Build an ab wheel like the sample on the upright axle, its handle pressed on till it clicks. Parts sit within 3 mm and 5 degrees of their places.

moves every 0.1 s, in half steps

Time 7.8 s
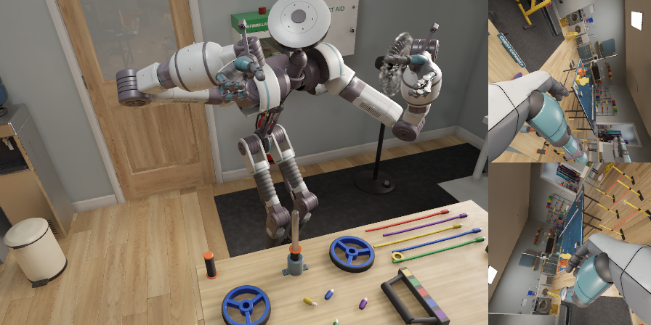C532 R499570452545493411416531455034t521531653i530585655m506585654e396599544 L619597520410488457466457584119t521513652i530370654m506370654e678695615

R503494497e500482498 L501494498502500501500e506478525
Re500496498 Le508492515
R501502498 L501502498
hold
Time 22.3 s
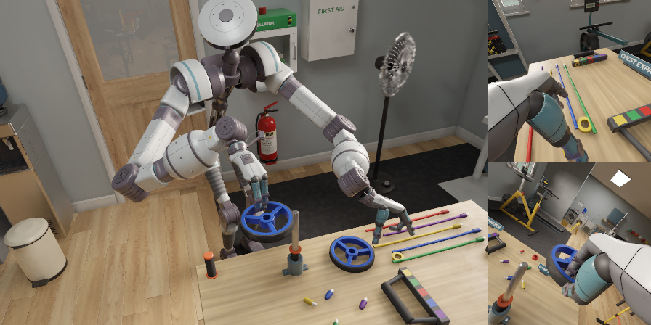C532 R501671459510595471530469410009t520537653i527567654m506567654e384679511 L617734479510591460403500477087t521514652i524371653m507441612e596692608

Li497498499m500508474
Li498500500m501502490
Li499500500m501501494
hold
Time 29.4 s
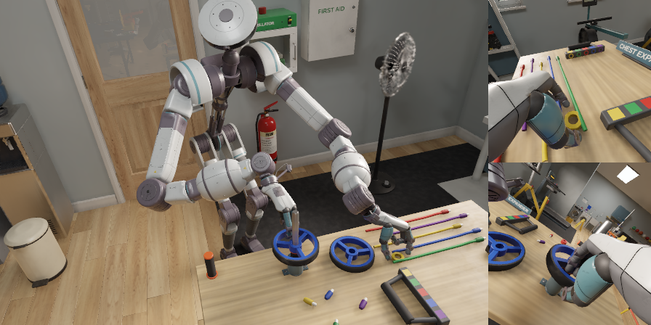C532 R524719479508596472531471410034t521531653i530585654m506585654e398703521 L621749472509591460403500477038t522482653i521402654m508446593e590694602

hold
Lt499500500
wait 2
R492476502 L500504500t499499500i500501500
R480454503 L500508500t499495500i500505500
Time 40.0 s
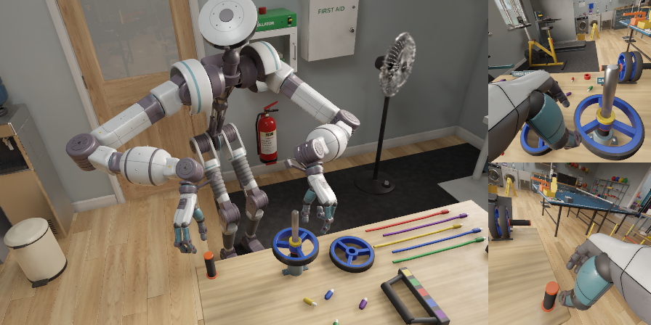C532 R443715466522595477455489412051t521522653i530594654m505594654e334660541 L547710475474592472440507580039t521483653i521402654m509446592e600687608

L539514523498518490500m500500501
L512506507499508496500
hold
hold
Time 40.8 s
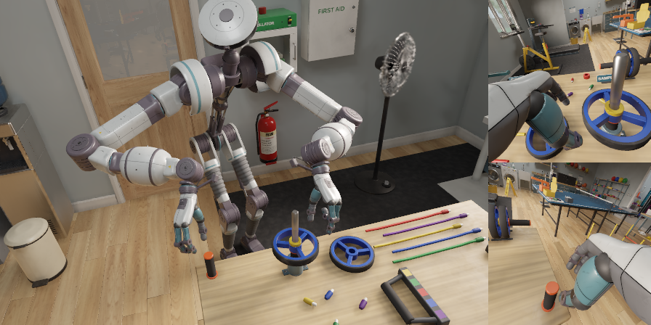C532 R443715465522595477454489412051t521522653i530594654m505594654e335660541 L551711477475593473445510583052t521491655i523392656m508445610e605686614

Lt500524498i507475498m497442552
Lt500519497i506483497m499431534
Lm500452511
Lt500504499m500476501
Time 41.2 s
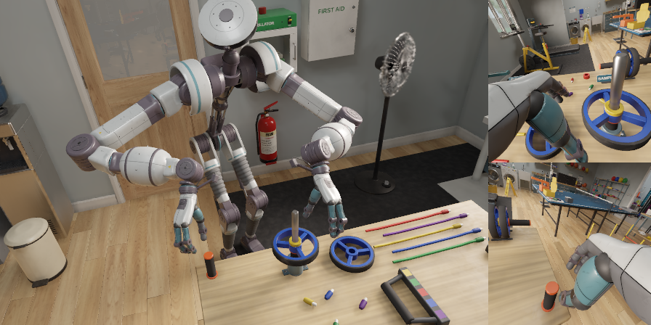C532 R443715465522595477454489412051t521522653i530594654m505594654e335660541 L551711477475593473445510583119t521514652i530371653m506374655e605686614

hold
L502502501t500499500i500506501m500502499
L521510511t500495501i500509501m500508500
L543520524t500492501i500511501m500511500
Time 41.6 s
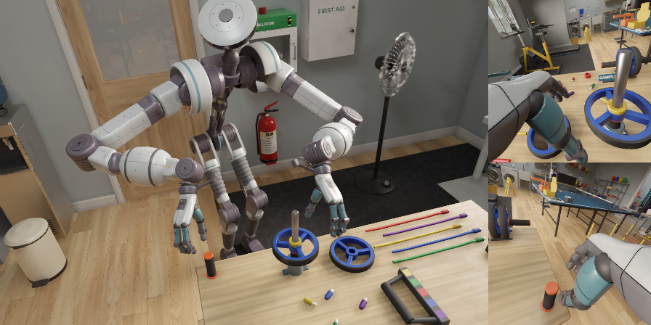C532 R443715465522595477454489412051t521522653i530594654m505594654e335660541 L554713479475593473445510583113t521510653i530378654m506376654e605686616

L560528535500504498500t500490501i500510500m500511500
L565532537499510494500t500490500i500510500m500511500e536496563
L558528533496518491500t500490500i500511500m500511500e537486559
L546522526494526485500t500490500i500511500m500511500
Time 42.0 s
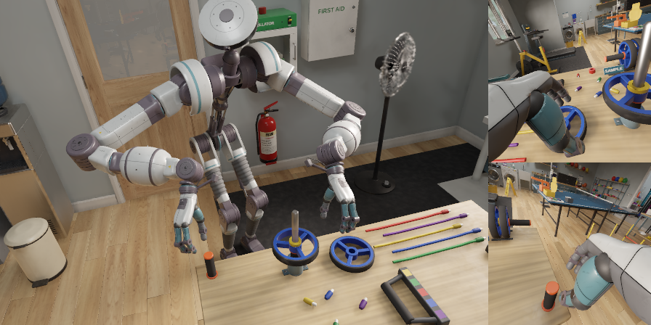C532 R443715466522595477454489412051t521522653i530594654m505594654e335660541 L566719486478594473455515588086t522497653i530392655m506390654e613685628

L538518521494528483500t500489500i500511500m500511500
L536518520494528483500t500489500i500511500m500511500
L534518520494530485500t500489500i500511500m500511500
L536516520494530485500t500489500i500511500m500511500
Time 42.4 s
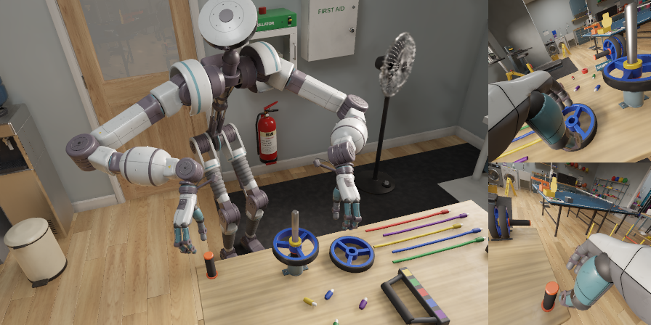C532 R443715465522595477454489412051t521522653i530594654m505594654e334660541 L574723491485595473478524595059t522484653i530406655m506404654e618681637

L534518520494530483500t500490500i500511500m500511500
L534518520492530483500t500490500i500505500m500505500e524466531
L534518522494530485500t500490500i500504500m500505500
L536518522494528485500t500499500i500502500m500501500
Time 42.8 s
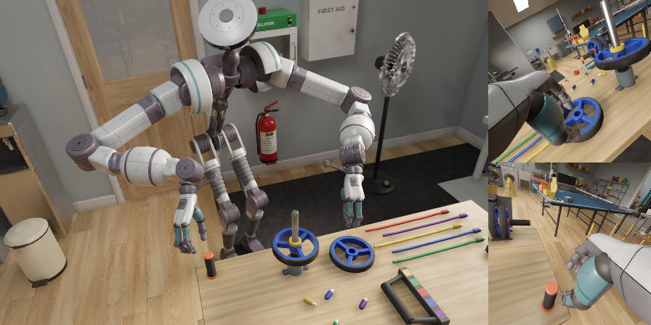C532 R443715465522595477454489412051t521522653i530594654m505594654e335660541 L582727495491595471503530595038t522472653i530414655m506413654e623674644

L538520521494526485500t500498499i500505499m500504499
L536518520495524487500t500499500i500501500m500501500
L521508511496514493500t500499500m500499500
L507504504t500497500i500501500m500501500
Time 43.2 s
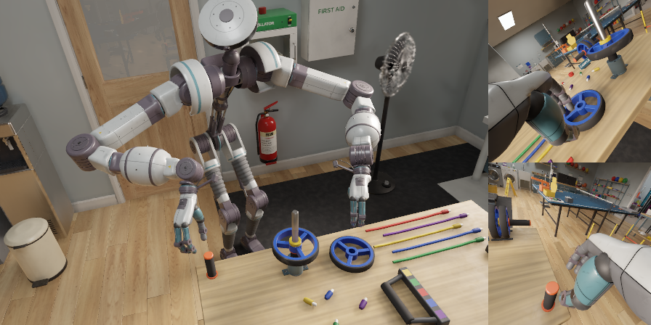C532 R443715465522595477454489412051t521522653i530594654m505594654e335660541 L589730499494595468519533593036t522472653i530416654m506414654e626668649

Lt500499500i500499500m500501500
Li500499500m500500501
L498502499m500500501
L492514492t500498500i500501500m500501500
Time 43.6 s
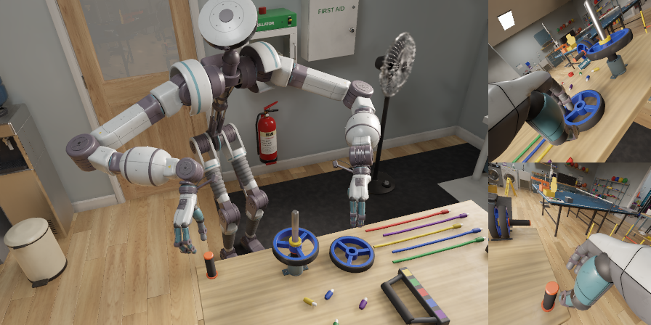C532 R443715465522595477454489412051t521522653i530594654m505594654e335660541 L588730498494595468519532593035t522471653i530415654m506414655e626668648

L485528483t500495499i500504499m500502499
L482542478t500499500i500499500m500500499
L482550478m500499500
R500500500 L485552483
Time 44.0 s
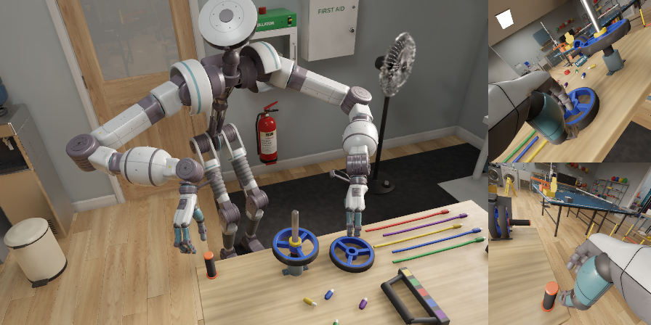C532 R443715465522595477454489412051t521522653i530594654m505594654e335660541 L584740494494595468519532593033t522469653i530415654m506415654e623674643

L491544490500500500500e488516484
L495534495
L500522498
L500514500
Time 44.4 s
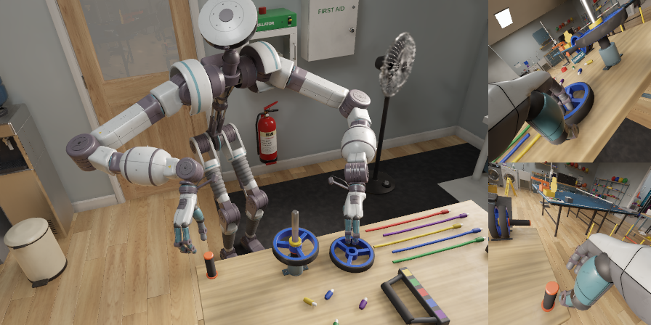C532 R443715466522595477454489412051t521522653i530594654m505594654e335660541 L583746493494595469519532593033t522468653i530415654m506415654e621677641

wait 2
L500504498
Lt499500501i500501500m500502500
L502504500t500497500i500504500m500505500
L504504501t500496500
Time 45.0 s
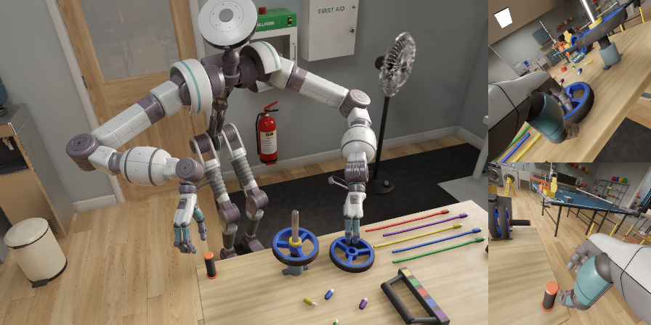C532 R443715466522595477454489412051t521522653i530594654m505594654e335660541 L583746493494595469519532593029t522467653i530417654m506418654e621677641

L504504501t500496500i500504500m500505500
Lt499497500i500504500m500505500
L502502500t499498500i500504500m500505500
Lt499497500i500504500m500505500
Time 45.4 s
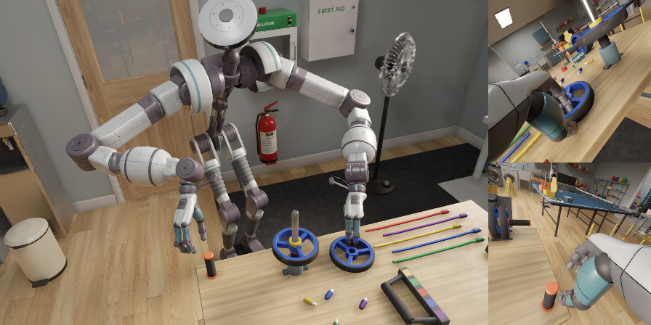C532 R443715465522595477454489412051t521522653i530594654m505594654e335660541 L584746493494595469519532593020t522463653i530422654m506423655e621677641

Li500504500m500500499
Lt500497500i500504500m500498500
Lt500502500i500505500m500498500
Li500505500
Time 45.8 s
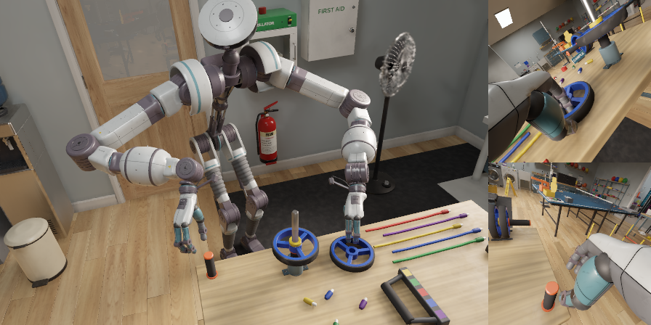C532 R443715465522595477454489412051t521522653i530594654m505594654e335660541 L584746493494595468519532593017t522461653i530426655m506423654e621677641

Lt500495499i500503499m500502499
Lt502480495i500510496m500506498
Lt503468489i499517493m501510496
L500494500t504468487i499520491m501510496
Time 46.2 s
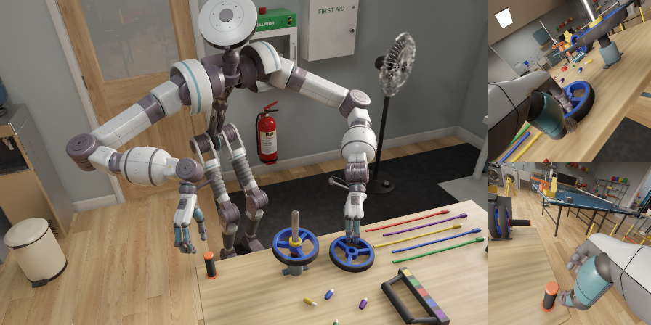C532 R443715465522595477454489412051t521522653i530594654m505594654e335660541 L584747493494595469519532593011t521457652i529427654m506425654e621677641

L500470500t504469487i499522491m500511496
L500440498
L495412497
L489400499
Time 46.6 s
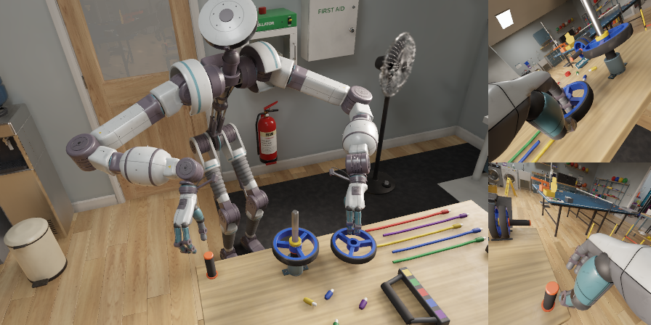C532 R443715465522595477454489412051t521522653i530594654m505594654e335660541 L583732493494595469519532593010t521457652i528427654m505425654e623672642

L486394495e517454496
L482396494e514452490
L477398491e509458487
L474398488e506460482
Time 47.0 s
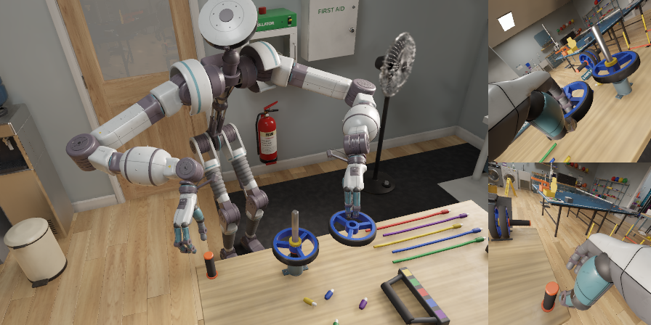C532 R443715465522595477454489412051t521522653i530594654m505594654e335660541 L579710491494595469519532593010t521457652i528427654m505426654e626663640

L468402487e504462476
L463402484e501462471
L456406482e497466464
L452410479e494466458
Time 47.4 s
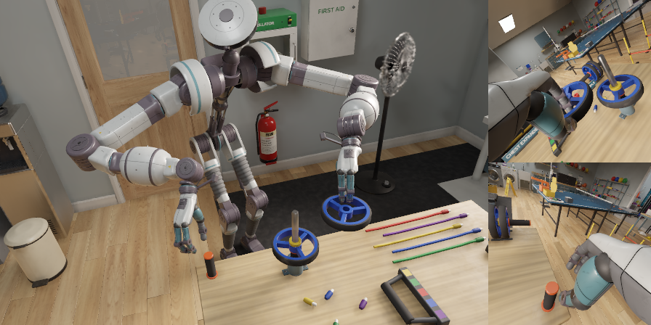C532 R443715465522595477454489412051t521522653i530594654m505594654e335660541 L571689487494595469519532593010t521457652i528427654m505426654e626655634

L445414477e490466453
L444416475e488466451
L452432479e487472458
L466450486
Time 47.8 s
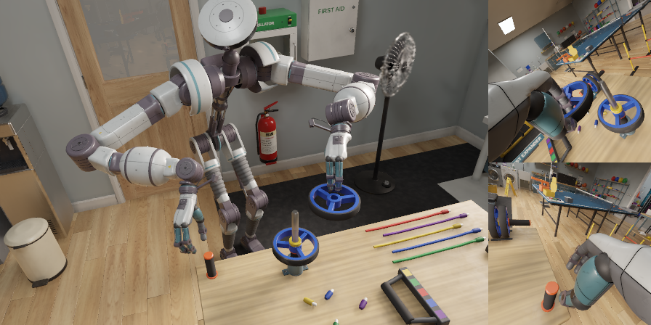C532 R443715465522595477454489412051t521522653i530594654m505594654e335660541 L559673482494595469519532593010t521457652i528427654m505425654e624647624

L482472492498500500500
hold
hold
Lt503470487
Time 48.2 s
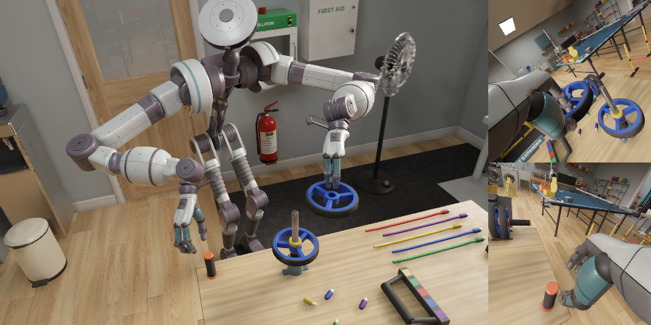C532 R443715465522595477454489412051t521522653i530594654m505594654e335660541 L558671482494595469519532593010t521457652i528427654m505426654e623646621

L496498501
L479498499
L460498497
L444500497500500498500
